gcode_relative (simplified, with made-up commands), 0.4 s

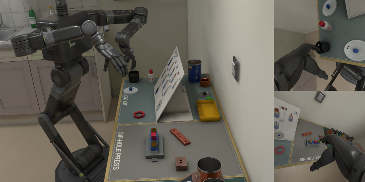R 538 -284 334, 0 1 -100, 100 0 0, 96, tips 15 -12 123, 21 106 124, 4 106 125, -13 107 122, -28 104 102. L 243 213 116, -41 -21 -89, -31 -88 35, 96, tips 13 10 124, 21 -100 126, 4 -130 120, -10 -40 66, -21 -39 59. Base. Camera 1418 -1454 925, -50 75 -43, 85 52 -8

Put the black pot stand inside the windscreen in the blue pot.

T2 G91 G1 X3.1 Y0.6 Z-12.9 A0.0 B0.1 C0.5 S96.0
